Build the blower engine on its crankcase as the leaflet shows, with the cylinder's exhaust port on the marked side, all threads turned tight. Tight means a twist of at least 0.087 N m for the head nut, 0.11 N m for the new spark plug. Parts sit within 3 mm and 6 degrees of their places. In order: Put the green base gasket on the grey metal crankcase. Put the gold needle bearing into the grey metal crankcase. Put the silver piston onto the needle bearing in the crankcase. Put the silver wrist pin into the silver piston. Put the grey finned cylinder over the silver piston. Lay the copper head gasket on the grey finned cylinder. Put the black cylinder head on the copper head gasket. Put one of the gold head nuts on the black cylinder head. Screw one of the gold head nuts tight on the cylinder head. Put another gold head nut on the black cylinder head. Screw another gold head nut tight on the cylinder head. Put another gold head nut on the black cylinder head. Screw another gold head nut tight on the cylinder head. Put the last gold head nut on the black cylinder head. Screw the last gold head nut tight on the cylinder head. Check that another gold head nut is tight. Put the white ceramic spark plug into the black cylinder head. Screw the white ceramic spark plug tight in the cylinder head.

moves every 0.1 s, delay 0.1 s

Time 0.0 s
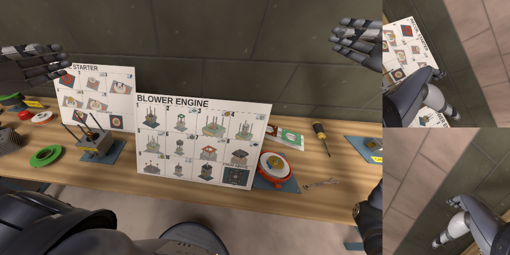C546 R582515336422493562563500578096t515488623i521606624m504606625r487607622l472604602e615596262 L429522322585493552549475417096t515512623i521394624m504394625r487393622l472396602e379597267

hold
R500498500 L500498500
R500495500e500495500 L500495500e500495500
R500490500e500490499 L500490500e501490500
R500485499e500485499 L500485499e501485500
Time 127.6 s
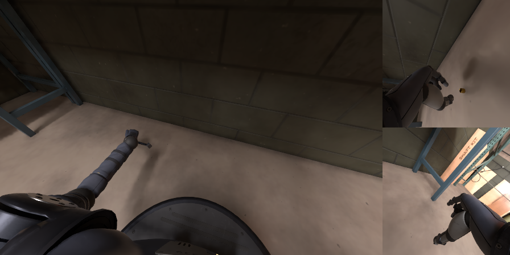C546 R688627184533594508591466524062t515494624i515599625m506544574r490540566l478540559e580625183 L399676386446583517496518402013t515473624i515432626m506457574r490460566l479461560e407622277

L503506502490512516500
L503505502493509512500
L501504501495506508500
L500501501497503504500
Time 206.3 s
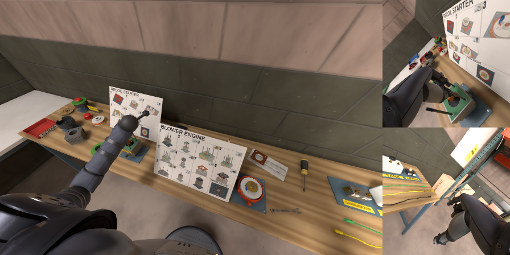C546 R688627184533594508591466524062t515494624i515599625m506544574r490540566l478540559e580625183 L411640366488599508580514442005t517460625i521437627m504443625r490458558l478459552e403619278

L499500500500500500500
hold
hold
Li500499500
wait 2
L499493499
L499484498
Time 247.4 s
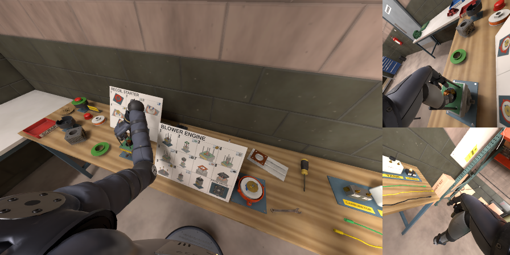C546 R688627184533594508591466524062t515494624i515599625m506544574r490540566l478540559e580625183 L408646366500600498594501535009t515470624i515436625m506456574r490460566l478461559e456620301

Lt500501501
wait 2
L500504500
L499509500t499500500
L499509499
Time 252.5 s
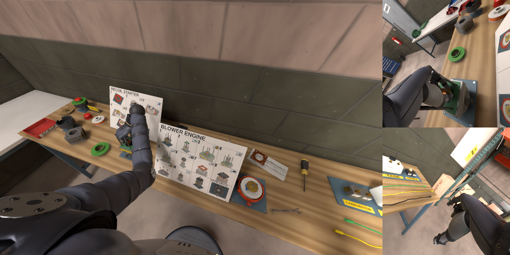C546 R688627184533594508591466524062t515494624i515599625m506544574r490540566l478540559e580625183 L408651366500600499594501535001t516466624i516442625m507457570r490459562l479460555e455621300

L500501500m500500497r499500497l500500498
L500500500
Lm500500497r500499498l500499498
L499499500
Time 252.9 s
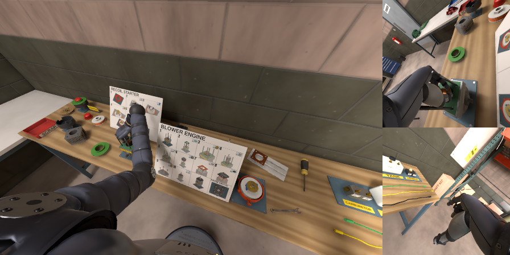C546 R688627184533594508591466524062t515494624i515599625m506544574r490540566l478540559e580625183 L408651366500600498594501534001t516466624i516443625m507456566r490459558l479460553e455621300

L499498500t500496499i501504499m500499498
L500498500t500496499m499499500r500499500l500500501
L500498500t500496499i500502499m499500501r500499501
L500498500i500503499
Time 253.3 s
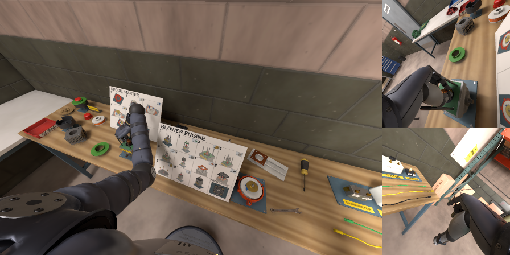C546 R688627184533594508591466524062t515494624i515599625m506544574r490540566l478540559e580625183 L408650366500600498594501534000t516463623i517445624m507456564r490458557l478459552e455621300

Lt499500500i500501500m500500502r500500501
Ll501501501
Lm500500502r500501501
Lm500500502l501501501
Lt500499500i500502499m500500501
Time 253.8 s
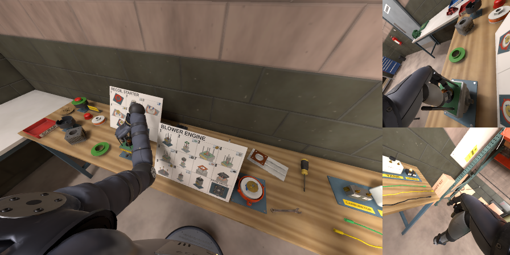C546 R688627184533594508591466524062t515494624i515599625m506544574r490540566l478540559e580625183 L408649366500600498594501534000t515462623i517445624m506456567r490459559l479460553e455621300

Lt500498500i500503499
Lt501497499i501504499m500500498r500499499l500499499
Lt501496499i501505499m500500497r500499498
Lt501496498i501506498l500499498
Lt500496499m500499498r500499498
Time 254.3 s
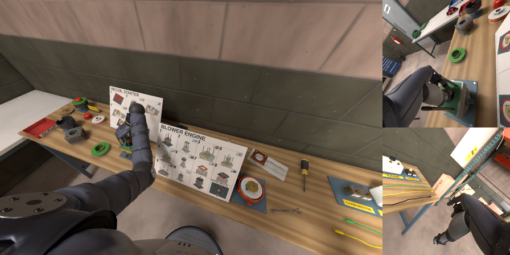C546 R688627184533594508591466524062t515494624i515599625m506544574r490540566l478540559e580625183 L408649366500600498594501534000t516460623i517447624m506456565r490458558l478459553e455621300

Lt500498500i500503499m500499498r500499498l500499498
Lt499501502i499500502m500501510r500502509l501502508
Lt500500502
Lt500498501i500502500
Lt500507500i499490499r500500502l500500502
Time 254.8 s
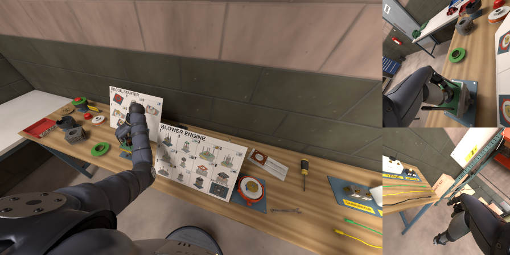C546 R688627184533594508591466524062t515494624i515599625m506544574r490540566l478540559e580625183 L408649366500600499594501534000t515461624i516447626m506457571r490460564l479461557e455621300

L500500499t500509500i498485499
Lt500509500i498484498
L500499499t500506500i499493500
L500499499500500501500t500502500i500501501
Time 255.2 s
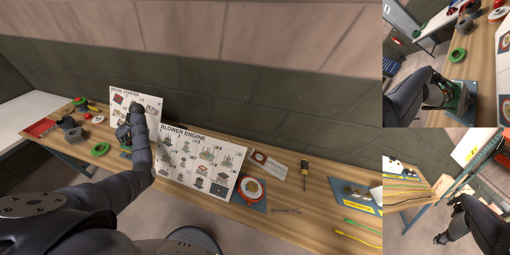C546 R688627184533594508591466524062t515494624i515599625m506544574r490540566l478540559e580625182 L408649366500600498594501534007t515468624i515435625m506457574r490460566l479461559e455621300

L500499499498499502500i500504501
L500500499497498503500m500499501
L501501499496498503500i500502500
L501501499497499503500
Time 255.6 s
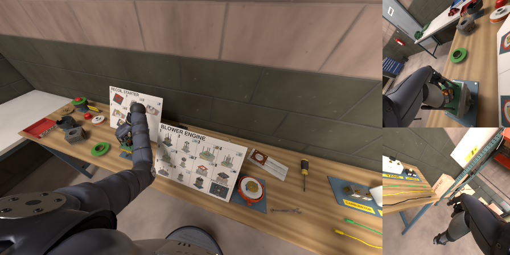C546 R688627184533594508591466524062t515494624i515599625m506544574r490540566l478540559e580625182 L408649366497600496593504536008t515470624i515436625m506457574r490460566l479461559e455620301

L500503500498500502500
L500503499
hold
L500501500m499500501
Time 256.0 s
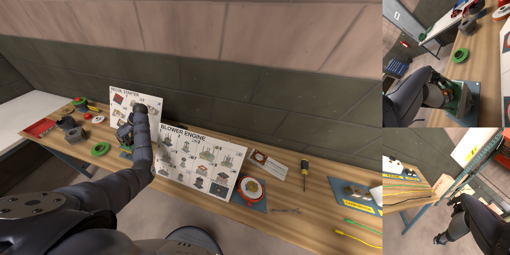C546 R688627184533594508591466524062t515494624i515599625m506544574r490540566l478540559e580625183 L408650365494599492593508536008t515470624i515437626m506456574r490460566l479461559e454620301

hold
hold
L500500500501500499500m500500499
L500500500501502497500
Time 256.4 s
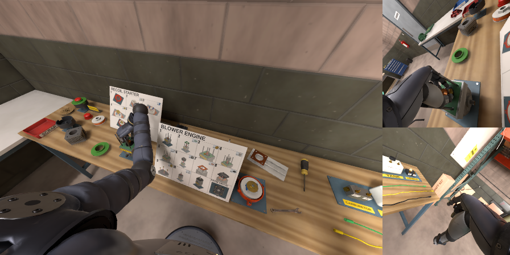C546 R688627184533594508591466524062t515494624i515599625m506544574r490540566l478540559e580625183 L408650365495600492593508536008t515470624i515437626m506456575r490460566l479461559e454620302

L499501499501503496500
L499501499501503496500
L499500499501503496500
L500500500501502497500
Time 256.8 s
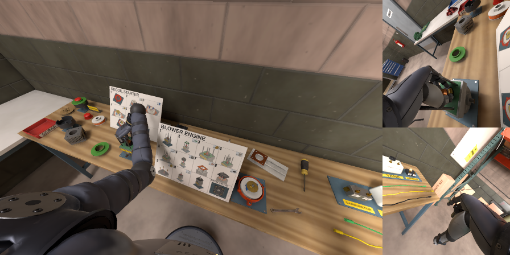C546 R688627184533594508591466524062t515494624i515599625m506544574r490540566l478540559e580625182 L408650365500600493594502533008t515470624i515437625m506457574r490460566l479461559e454620301

hold
L500500499
L500500499500501500500
hold
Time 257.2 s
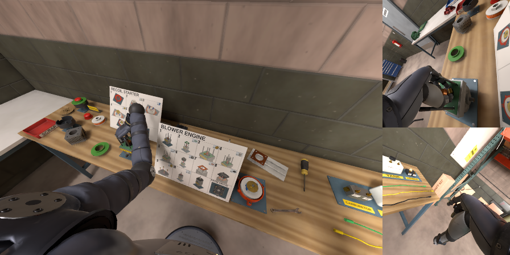C546 R688627184533594508591466524062t515494624i515599625m506544574r490540566l478540559e580625182 L408650365502600494595500532008t515470624i515437625m506457574r490460566l479461559e454620301

hold
Lt499497500i501501500
Lt499495500
Lt499494500
Lt500497500i501500500
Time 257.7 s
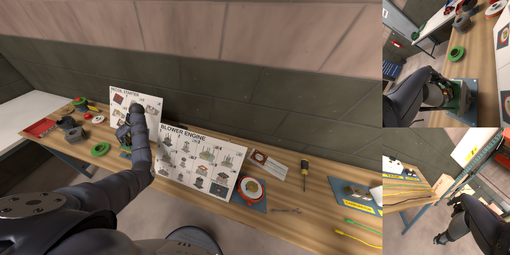C546 R688627184533594508591466524062t515494624i515599625m506544574r490540566l478540559e580625182 L408650365502600494595500531004t515467625i516438625m506457574r490460566l479461559e454620301

Lt500501500
Lt500503500i501500500
Li501500500
hold
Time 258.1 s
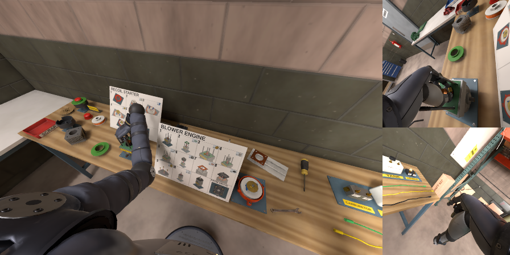C546 R688627184533594508591466524062t515494624i515599625m506544574r490540566l478540559e580625183 L408650365502600494595500531005t514467625i517438626m506457574r490460566l479461559e454620300

Li501500500
Li501500500
Lt500499499
Li501500500
Li501500500
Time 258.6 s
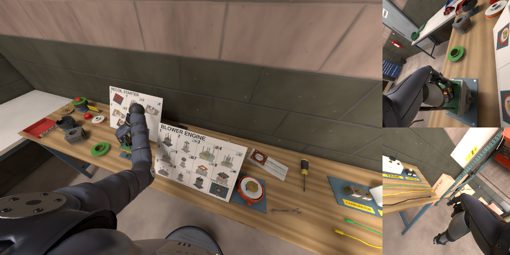C546 R688627184533594508591466524062t515494624i515599625m506544574r490540566l478540559e580625183 L408650365502600494595500531005t514467624i519438626m506457574r490460566l479461559e454620300

L500501500t500501500
Lt500502501i501500500
L500502500t500503501
L500503500t500504501i501499500
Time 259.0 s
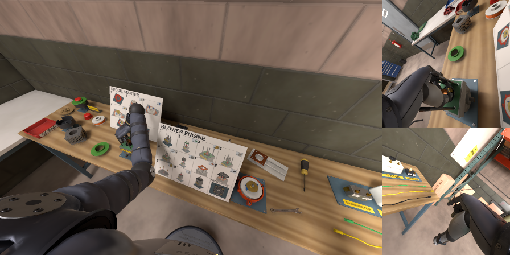C546 R688627184533594508591466524062t515494624i515599625m506544574r490540566l478540559e580625183 L408651366502600494595500531004t515467624i520438625m506457574r490460566l479461559e454620301

Lt500501500i501498500
L500504500t500499500
Lt500497500
Li501498501
Lt500499500i501500501
Li501501500
Li501501500
Lt499501500
L499501501500500500500i500501500
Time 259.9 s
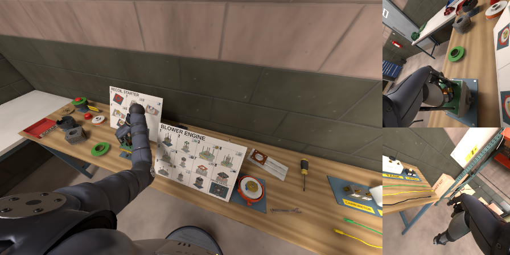C546 R688627184533594509591466524062t515494624i515599625m506544574r490540566l478540559e580625183 L408651366501600494595501531004t515467625i522439625m506457574r490460566l479461559e454620301

Li499501500
hold
Li499499501
Li499498501
Li500496501
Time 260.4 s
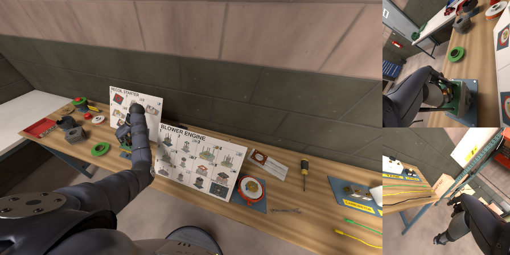C546 R688627184533594509591466524062t515494624i515599625m506544574r490540566l478540559e580625183 L408651366501600494595501531004t514468625i521440625m506457574r490460566l479461559e454620301

hold
L500501500i501498500
Lt501500500i500498500
Li494501500
L500500500499500499500
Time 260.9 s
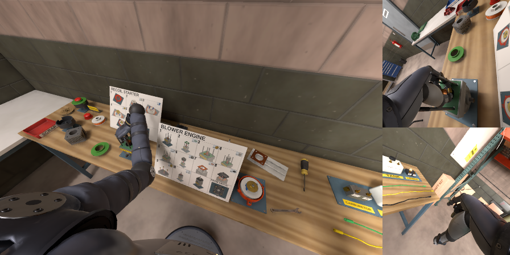C546 R688627184533594509591466524062t515494624i515599625m506544574r490540566l478540559e580625183 L408651366501600494595501531005t514467625i520438625m506457574r490460566l479461559e454620301

Li494501501
L500500500500500499500i498501500
Li500501500
hold
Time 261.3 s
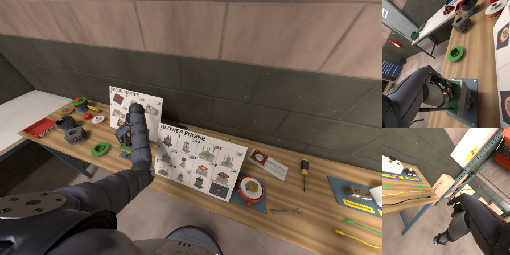C546 R688627184533594508591466524062t515494624i515599625m506544574r490540566l478540559e580625183 L408651366502600493595500531004t515467625i515439626m506457574r490460566l479461559e454620301

hold
L501500500
hold
L501500499
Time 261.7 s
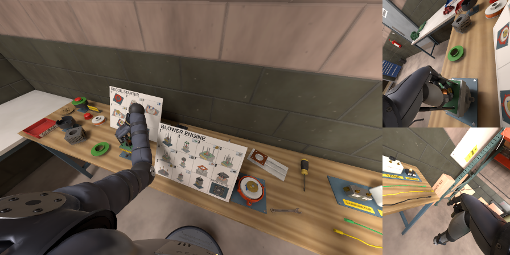C546 R688627184533594508591466524062t515494624i515599625m506544574r490540566l478540559e580625183 L408651366503600494595500531004t515468625i515439626m506456574r490460566l479461559e454620301

hold
hold
L500501500
hold
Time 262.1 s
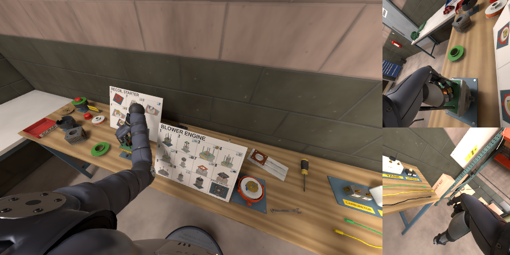C546 R688627184533594508591466524062t515494624i515599625m506544574r490540566l478540559e580625183 L408651365503600493595500531004t515468625i515439626m506456574r490460566l479461559e454620301

L500501500
L500502500
hold
L500502499t499500499
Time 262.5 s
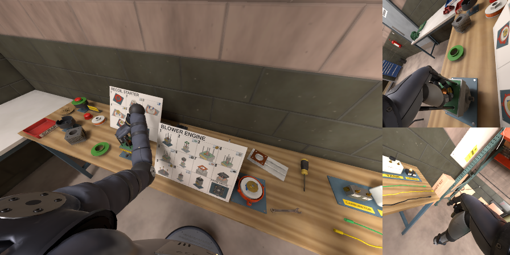C546 R688627184533594508591466524062t515494624i515599625m506544574r490540566l478540559e580625183 L408651365503600494595500531004t515467625i515440626m506456574r490460566l479461559e454620301

hold
Li500499500
hold
hold
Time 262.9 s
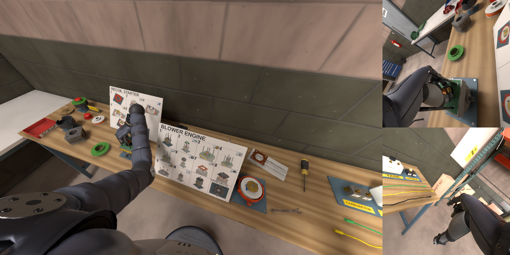C546 R688627184533594508591466524062t515494624i515599625m506544574r490540566l478540559e581625182 L408652365503600493595499531003t515466624i516440626m506457574r490460566l479461559e454620300

Li500501500
Lt500497501i501505500
hold
Li501506500
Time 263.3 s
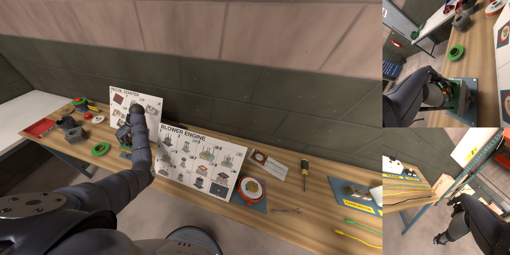C546 R688627184533594508591466524062t515494624i515599625m506544574r490540566l478540559e580625182 L408652365503600493595499531002t515466624i516442626m506457574r490460566l479461559e454620301

L500500500t500497499i500504499
Lt501493497i501507497m500500498r500500498l500500498
Lt501490496i501509496m500500497r500500497
Ll501500497
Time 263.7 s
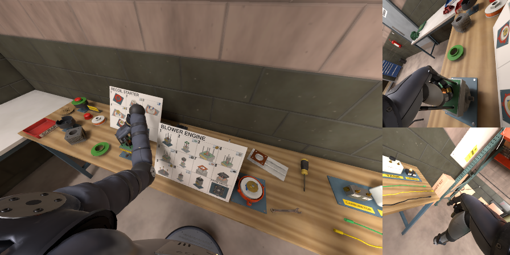C546 R688627184533594508591466524062t515494624i515599625m506544574r490540566l478540559e580625183 L408652365503600493595500531000t516465624i516444625m506456573r490460565l479461558e454620300

L500499500t500490497i501509497m500500497r500500497
Lm501500497r500500497l501499497
Lt500494499i501505499
Lt500496499i501504499m500500497r500500497l500500498
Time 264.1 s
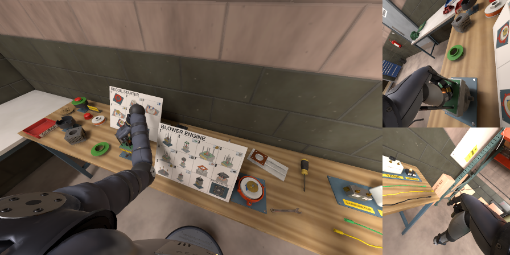C546 R688627184533594508591466524062t515494624i515599625m506544574r490540566l478540559e580625182 L408652365503600493595500531000t516464624i516445625m506456569r491460561l479460555e454620300

Lm500500497r499499498l499499499
L500499500m500500498r499499499
L500498500
L500497499
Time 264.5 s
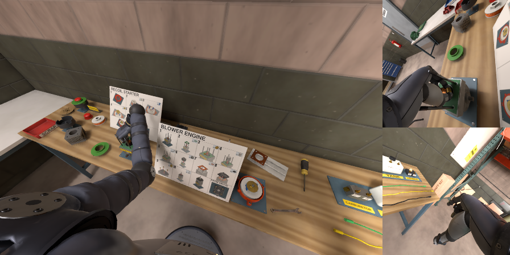C546 R688627184533594508591466524062t515494624i515599625m506544574r490540566l478540559e580625183 L408652365503600494595500531000t515465624i517444626m507456567r490459559l478459554e454620300

L500496499
L500495499t500494498m500500501r500500501
L500494499t499493498i500506498r500499500
L500494499t499492498i500507498m500500499r500499499
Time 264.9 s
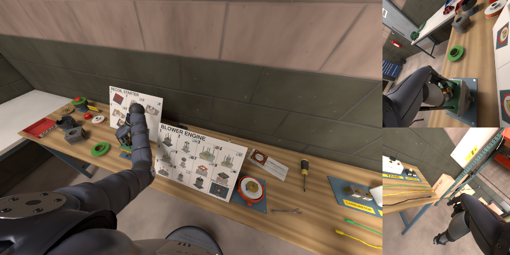C546 R688627183533594508591466524062t515494624i515599625m506544574r490540566l478540559e581625182 L408650365503600494595500531000t516465624i517444626m507456567r490459560l478459554e455620300

L500494498t499491497i501508497m500499498r500499498l501500499
Lt499490497i501509497m500500497r500499498l500500498
Lm500499498r500499498l500499498
Li501509497m500499498r500499498l500499498
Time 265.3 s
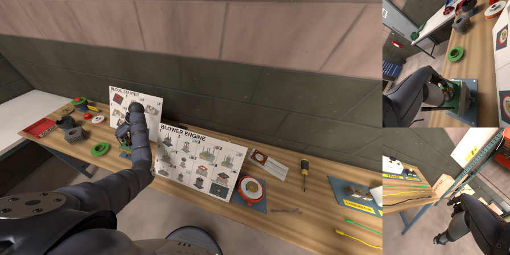C546 R688626183533594508591466524062t515494624i515599625m506544574r490540566l478540559e581625182 L408649365503600494595500531000t516464624i516445625m507456565r490458558l478459553e455620301

hold
L501498497
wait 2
L501496498
L500494499500499500500
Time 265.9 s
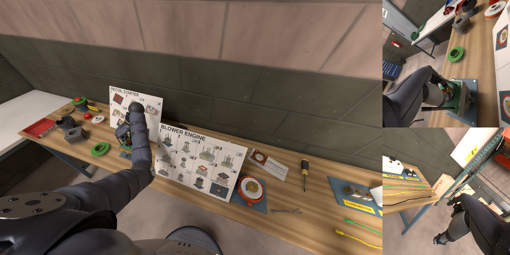C546 R688626183533594508591466524062t515494624i515599625m506544574r490540566l478540559e581625182 L408649366503600494595500531000t516464624i516445626m507455564r490457556l478458551e454620301

L500489499
L500484499
L500478499
L500474500t500493498i501507498m500500499
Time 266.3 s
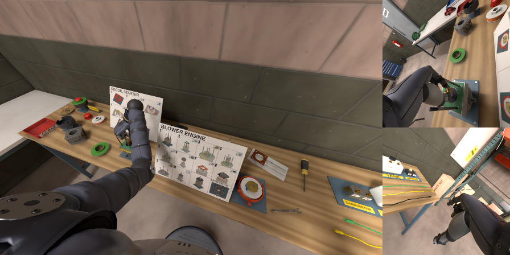C546 R688627184533594508591466524062t515494624i515599625m506544574r490540566l478540559e580625183 L408644366503600494595500532000t515464624i516445626m507455563r490457556l478458551e454619303

L500470500t501496499i501504499m500501500l501500501
L500465501m500501502r500501502l501501502e502489512
L499468500m500501503r500501503e508487512
L500474499m500501503l500501502e510488511
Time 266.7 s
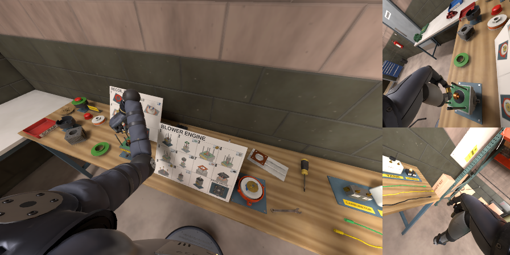C546 R688627184533594508591466524062t515494624i515599625m506544574r490540566l478540559e581625182 L408630366502600494595500532000t515464624i516444626m507455564r490458557l479459552e454615306

L500485500e507493507
Lm500500502
Lr500500501l501500501
L500500500
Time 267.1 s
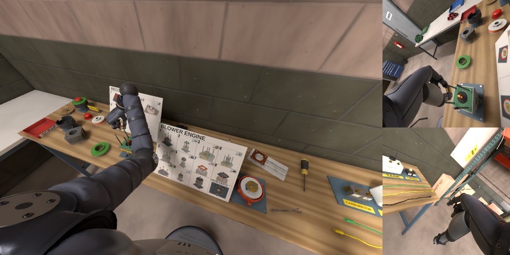C546 R688627184533594509591466524062t515494624i515599625m506544574r490540566l478540559e580625183 L408624366503600494595499532000t515464624i517444626m507456567r490458559l478459554e457612310

hold
hold
L503495497501503501500
L507491493502507501500
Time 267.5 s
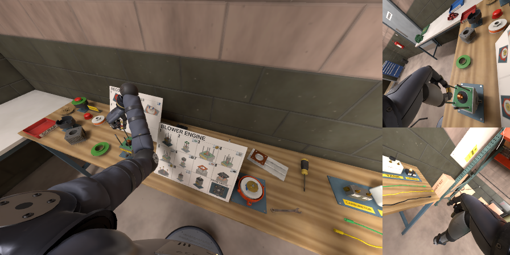C546 R688627184533594508591466524062t515494624i515599625m506544574r490540566l478540559e580625183 L408624366502600494595500531000t515464624i517444626m507456568r490458560l479459554e457612310

L514492487503514501500
L520495482504520501500
L523498479504524501500t501495498e502527465
L523502478504526501500t502493498i501505498m500500499e493528461
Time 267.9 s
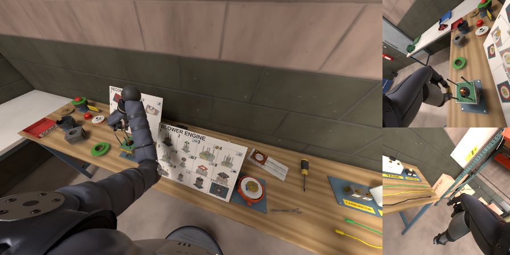C546 R688627184533594508591466524062t515494624i515599625m506544574r490540566l478540559e580625182 L415621360500600499600500507000t515464624i517444626m507456568r490458560l479459554e461618302

L521508478504526501500t502492498i501506498r500500499l500500499e490527458
L518512480503526501500i501507497m500500498r500500498l500500498e487525456
L514517482502527502500t501493498m500500497r500499497e486521454
L510521483502527502500t501494498i500505498e487518452
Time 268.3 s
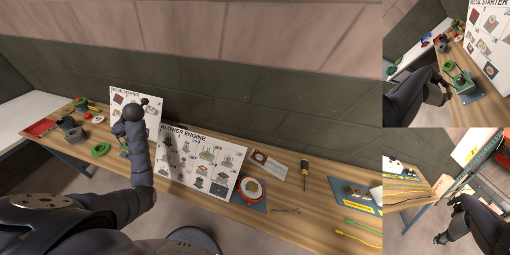C546 R688627184533594508591466524062t515494624i515599625m506544574r490540566l478540559e580625183 L424625351498600505594504467000t515464624i517445625m507456566r490458559l479459553e457630284

L508523483502526501500t501495499i500504499m500500499r500500499e486515451
L505524484501526501500t501496499m500500501r500501501l500500501e475511451
L503526486500526502500m500500502r500501502e458506451
L503527486500526502500t501495498i501505498e446500452
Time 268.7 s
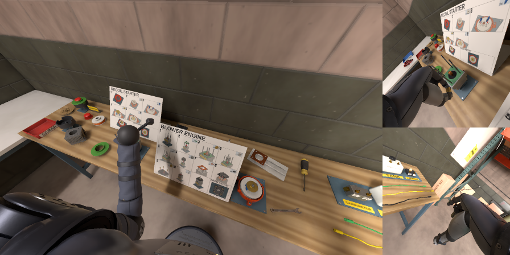C546 R688627184533594508591466524062t515495624i515599625m506544574r490540566l478540559e580625183 L427635344497600508574507433000t515464624i516444626m507456565r490458558l478459553e449637262

L502528486499526501500t501493498i501506498e440492455
L502528486498527500500t501492498i501507498m500500499r500500499e447486460
L502528486498527500500t501491498i501508498m500500498r499499498l500499499e459484464
L502528487498526500500t501491497i501509497l500499498
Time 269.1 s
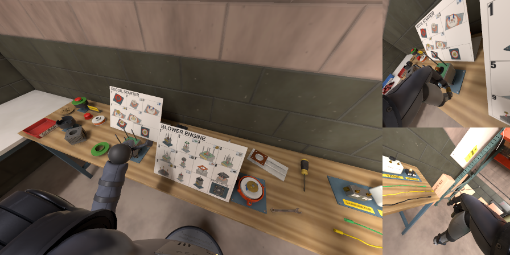C546 R688627184533594508591466524062t515494624i515599625m506544574r490540566l478540559e581625183 L429648338498600506540506409000t516464624i516444626m507456566r490458559l478459553e426634242

L501528487497526500500i501510497m500499498r500499498
L501527488497526500500
L500526489498524500500t501490497
L500524490498521499500
